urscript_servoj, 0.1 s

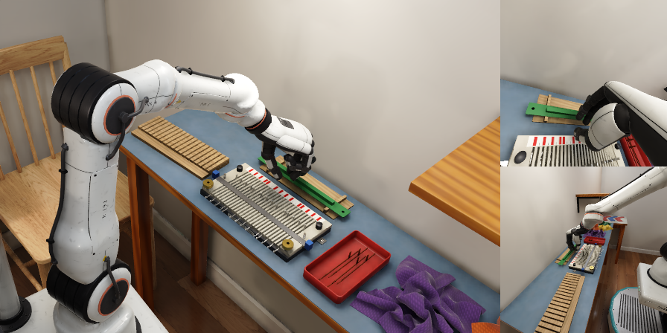R joints -17 3 116 -58 41 61, 627 83 66, 8 -5 -100, 92 -37 9, 15, tips 22 47 176, 33 84 178, 9 84 177, -14 57 94, -30 55 84. Torso joints 339. Base. Camera -182 -648 936, 53 57 -62, 77 -63 8
servoj([-0.2903, 0.0504, 2.0307, -1.0084, 0.7216, 1.0634])
rq_move(226)
set_thumb([0.022, 0.047, 0.176])
set_index([0.033, 0.084, 0.178])
set_middle([0.009, 0.084, 0.177])
set_ring([-0.014, 0.057, 0.094])
set_little([-0.030, 0.055, 0.084])
set_torso([0.339])
set_base([0.000, 0.000, 0.0000])

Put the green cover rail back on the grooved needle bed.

servoj([-0.2061, 0.0515, 2.0261, -0.8405, 0.5663, 0.8420])
rq_move(235)
set_thumb([0.022, 0.053, 0.174])
set_index([0.033, 0.081, 0.177])
set_middle([0.009, 0.081, 0.176])
set_ring([-0.014, 0.057, 0.093])
set_little([-0.030, 0.055, 0.083])
set_base([0.000, 0.000, -0.0001])
